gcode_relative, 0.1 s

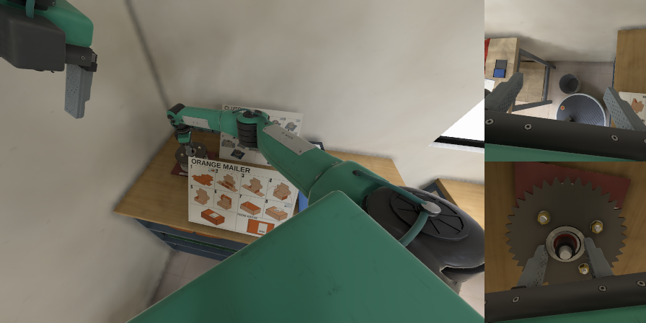R 786 -106 118, 0 -1 -100, -93 37 0, 50. L 379 101 619, 10 59 -81, 64 -66 -40, 110. Base. Head -30 49. Camera 124 -39 715, 57 -33 -75, -50 -87 0

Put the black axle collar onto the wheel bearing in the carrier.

T1 G91 G1 X0.3 Y-0.2 Z8.7 A0.0 B0.0 C0.0 S50.2
